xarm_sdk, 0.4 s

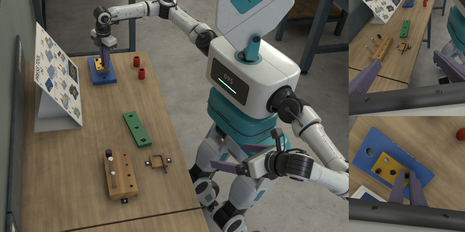R 347 -610 61, -1 0 -100, -19 98 0, 12. L 361 277 280, 9 -82 -57, -100 -5 -8, 128. Base. Camera 1033 857 1220, -45 -59 -68, -83 56 6
right.set_servo_cartesian([347.4, -610.2, 61.3, -179.9, -0.4, -168.9])
right.set_gripper_position(76)
left.set_servo_cartesian([361.2, 277.5, 280.4, -172.5, -55.0, -93.1])
left.set_gripper_position(850)
base.move(0.0, 0.0, 0.0)

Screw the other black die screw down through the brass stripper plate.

right.set_servo_cartesian([348.2, -609.8, 61.3, -179.9, -0.3, -168.9])
right.set_gripper_position(176)
left.set_servo_cartesian([361.4, 277.6, 280.3, -172.5, -55.0, -93.1])
base.move(-0.2, -0.1, 0.0)
